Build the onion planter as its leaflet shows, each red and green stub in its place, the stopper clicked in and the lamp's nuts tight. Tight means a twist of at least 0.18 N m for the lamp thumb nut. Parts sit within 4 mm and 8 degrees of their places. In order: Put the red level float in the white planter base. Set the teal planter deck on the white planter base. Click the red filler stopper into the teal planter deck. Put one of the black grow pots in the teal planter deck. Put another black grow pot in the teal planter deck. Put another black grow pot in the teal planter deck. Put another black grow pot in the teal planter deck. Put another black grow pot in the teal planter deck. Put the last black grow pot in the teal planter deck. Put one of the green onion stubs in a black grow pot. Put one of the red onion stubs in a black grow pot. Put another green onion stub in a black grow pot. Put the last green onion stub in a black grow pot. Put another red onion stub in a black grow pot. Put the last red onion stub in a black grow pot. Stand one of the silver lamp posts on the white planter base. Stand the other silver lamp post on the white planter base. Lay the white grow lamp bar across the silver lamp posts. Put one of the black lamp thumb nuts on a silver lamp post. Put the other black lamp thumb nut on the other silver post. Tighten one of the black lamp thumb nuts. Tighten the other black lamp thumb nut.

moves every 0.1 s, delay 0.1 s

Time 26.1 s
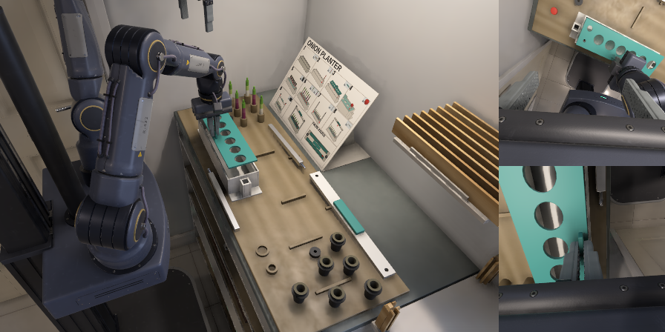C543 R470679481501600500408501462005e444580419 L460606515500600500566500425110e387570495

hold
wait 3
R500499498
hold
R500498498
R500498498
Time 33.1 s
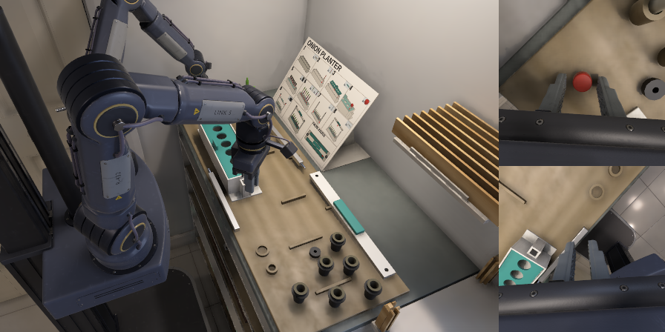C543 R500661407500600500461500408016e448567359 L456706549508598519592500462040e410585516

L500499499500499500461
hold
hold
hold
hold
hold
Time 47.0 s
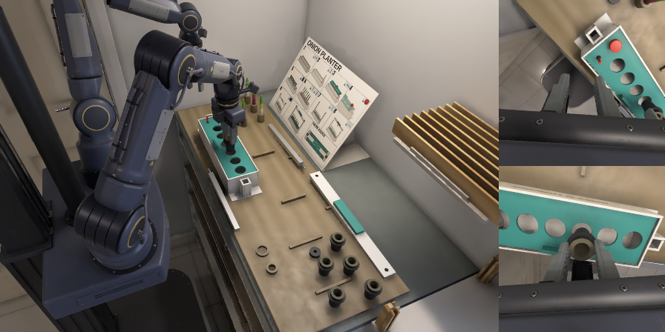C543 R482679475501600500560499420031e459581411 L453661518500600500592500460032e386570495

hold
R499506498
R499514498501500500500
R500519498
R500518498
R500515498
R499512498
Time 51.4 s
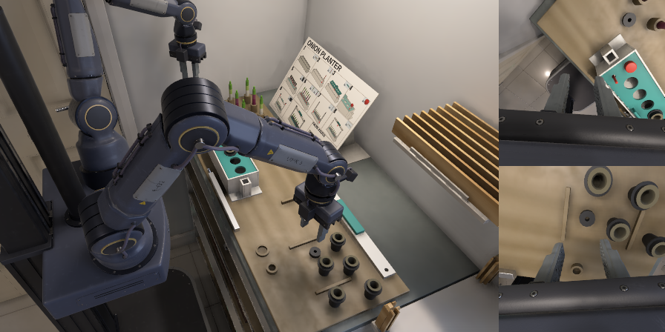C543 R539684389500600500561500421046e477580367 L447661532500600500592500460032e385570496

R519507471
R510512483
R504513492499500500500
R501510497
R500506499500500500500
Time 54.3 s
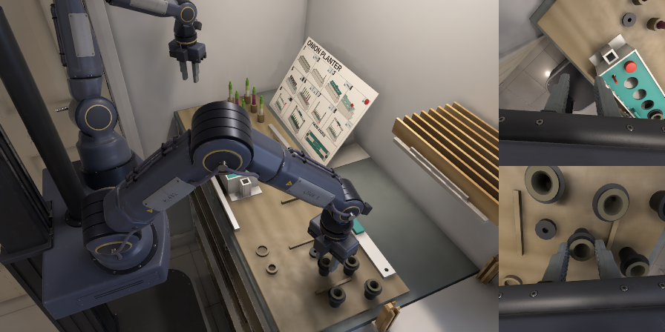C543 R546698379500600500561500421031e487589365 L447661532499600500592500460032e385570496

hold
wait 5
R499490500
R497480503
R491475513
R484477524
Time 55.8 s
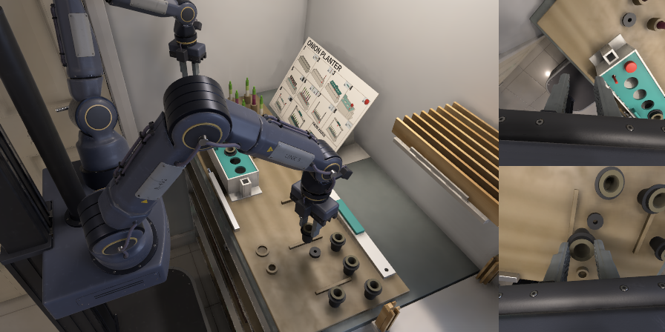C543 R534686397501600499561499421031e477580370 L447661532499600500592500460032e385570496

R470489545
R470489546
R470489546
R470490545500501501500
R471490544
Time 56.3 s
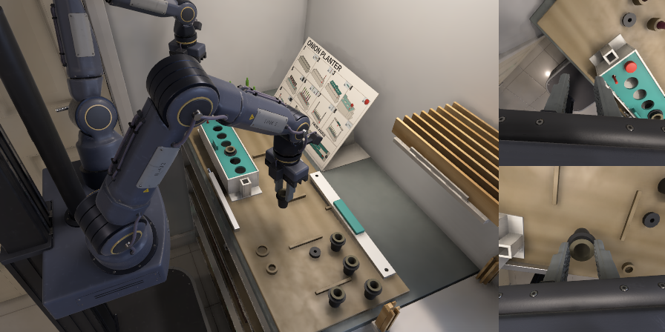C543 R519680422501600499561499421031e471576379 L447661532499600500592500460032e385570496

R470489546
R471489545
R470490545
R471489545
R471489544
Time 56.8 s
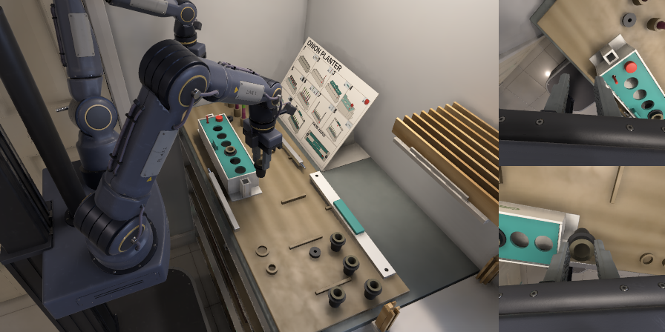C543 R505675446500600499561499420031e467576391 L447661532499600500592500460032e385570496

R470489546e486504529
R470490545
R471490544
R471489544
R471490544
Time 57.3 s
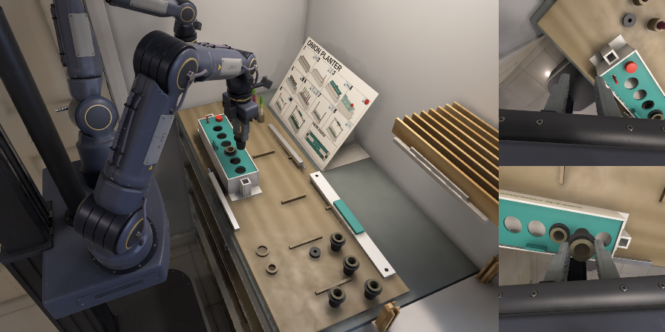C543 R490670470500600499561499420031e460578405 L447661532500600500592500460032e385570496

R472493543501501500500
R474499540
R478511532
R484522522
R492524511
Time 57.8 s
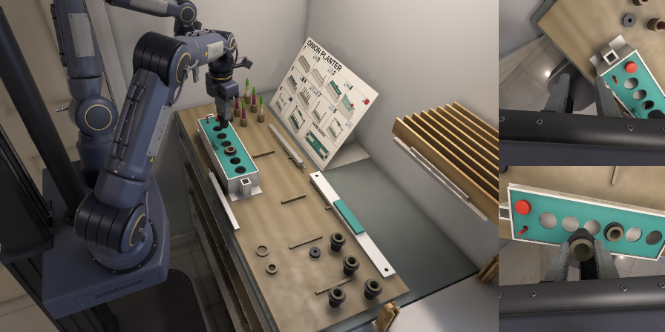C543 R476669492500600499560499420031e455586421 L447661532500600500592500460032e385570496

R497520504
R499515500
R500509498
R500504498
hold
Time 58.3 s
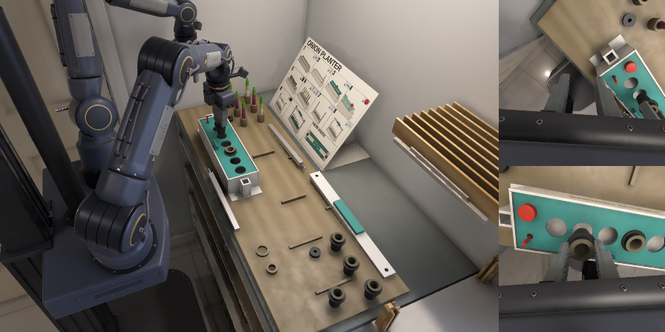C543 R474679496500600500560500420031e455590426 L447661532500600500592500460032e385570496

hold
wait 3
R500499497
hold
hold
hold
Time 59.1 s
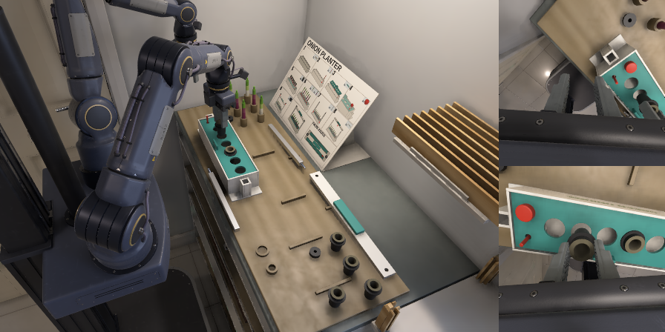C543 R474679495500600500560500420031e455590425 L447661532500600500592500460032e385570496

R499506499500500499500
R498514499
R498519499
R499519499
R500516498
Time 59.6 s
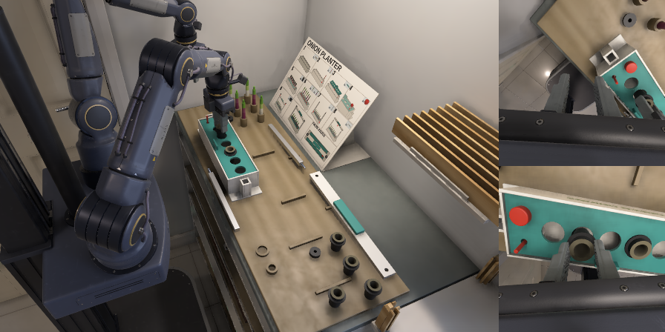C543 R474686495501600500560499420031e455591427 L447661532500600500592500460032e385570496

R500511499
R499508499
R499506499
hold
hold
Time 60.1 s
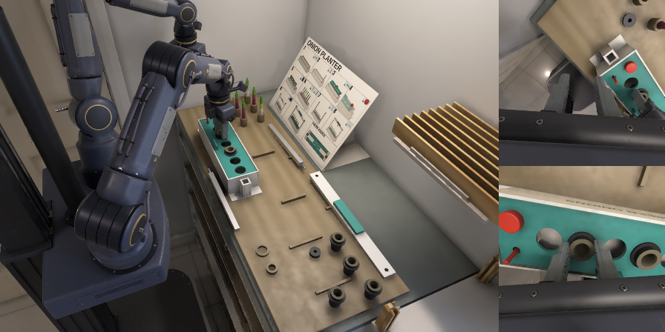C543 R474691495501600500560499420031e456594429 L447661532500600500592500460032e385570496

R500500498500500499514
R500500499500500499507
hold
hold
hold
R499499498
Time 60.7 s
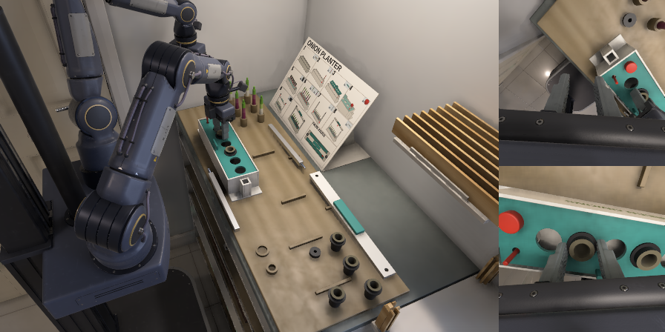C543 R474691495501600500560499420038e455594429 L447661532500600500592500460032e385570496

R499497498
R499489499
R500480498
R504478491
R509481482
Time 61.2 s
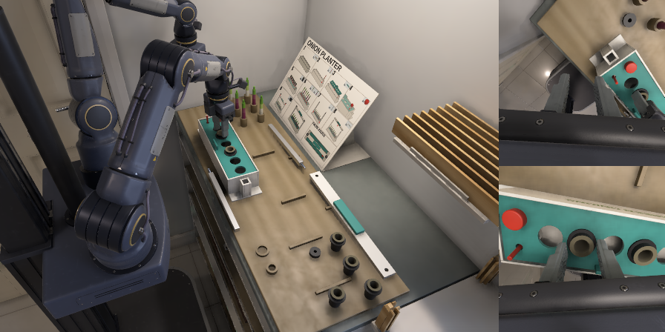C543 R474687495501600500560499420038e455592428 L447661532500600500592500460032e385570496

R517489469
R522496458500500501508
R526500452
R527500450500500500500
R526500450
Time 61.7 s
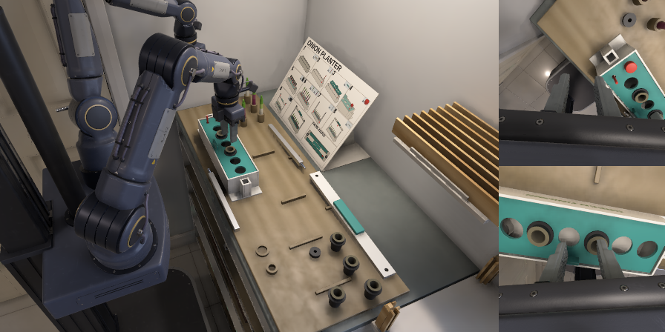C543 R483682479500600500560500420038e460584415 L447661532500600500592500460032e385570496

R527500449
R528500449
R527500451
R527500450
R526500450
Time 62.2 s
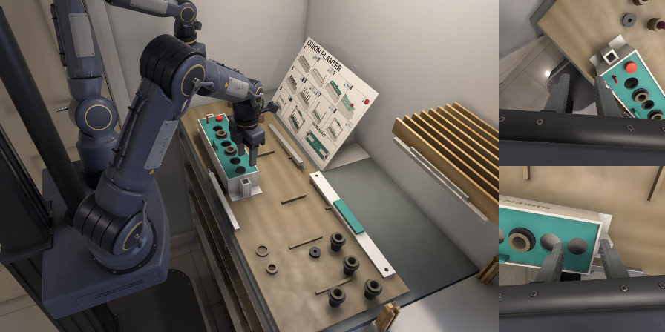C543 R497683453501600500560500420046e465578398 L447661532500600500592500460032e385570496

R527500450
R527501449
R527501450
R527500450
R527500451
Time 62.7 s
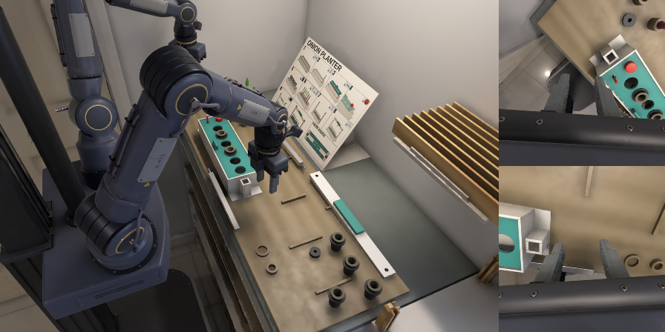C543 R511683427501600500560500420046e469576382 L447661532500600500592500460032e385570496

R527500449500499500500
R527500450
R527500450
R527501450
R527501450
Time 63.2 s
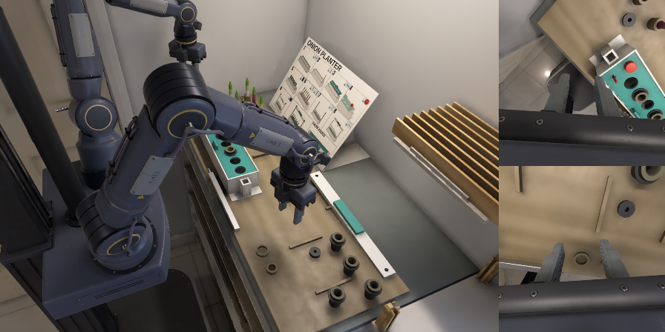C543 R525684401500600500561500421046e472576370 L447661532500600500592500460032e385570496

R526500451
R526500451
R526500452499500500500
R526501452
R525502456500500500500
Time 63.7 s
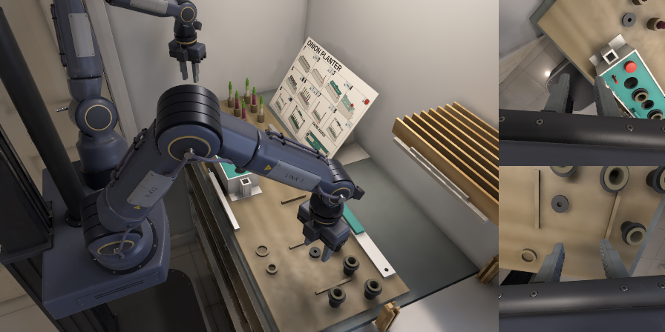C543 R539684375500600500561500421046e477580361 L447661532500600500592500460032e385570496

R522504459
R514509473
R507514486
R502513495
R500509498
